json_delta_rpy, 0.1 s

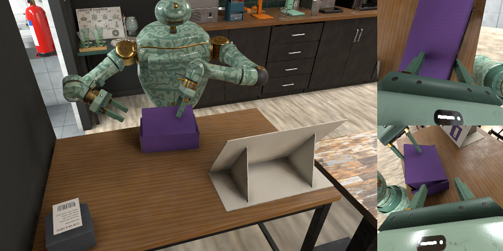R 545 -248 180, 14 81 -58, 99 -14 4, 68. L 462 -24 122, 25 -47 -85, -97 -10 -23, 72. Base. Camera 1506 -112 739, -83 11 -55, 14 99 -1

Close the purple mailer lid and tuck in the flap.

{"left": {"position": {"x": -1.7, "y": -0.5, "z": 1.7}, "rotation": {"roll": 0.2, "pitch": 2.9, "yaw": -2.1}, "grip": 0.62}}
